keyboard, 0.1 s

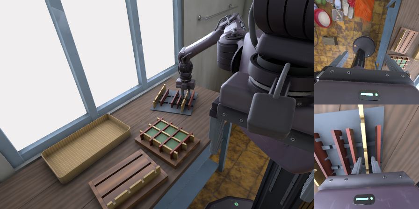R 127 664 1028, 0 100 0, 94 0 -34, 27. L 119 229 168, 0 100 0, -75 0 66, 110. Base. Camera 714, -5 57 82, 100 9 0

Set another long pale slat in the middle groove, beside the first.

R> x27
